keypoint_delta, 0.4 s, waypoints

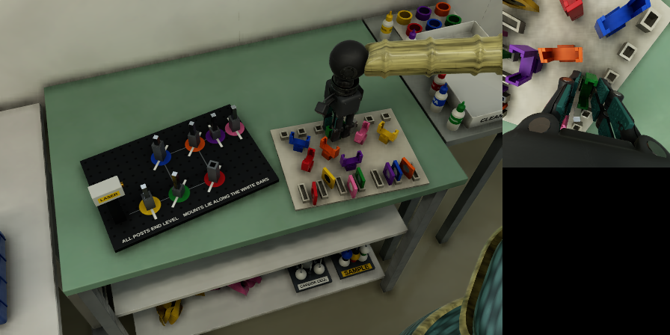R 208 1001 840, 1 100 0, -41 0 91, 30. Camera 1849, -1 81 58, 100 1 0

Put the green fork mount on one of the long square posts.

R500500500493501517508501484
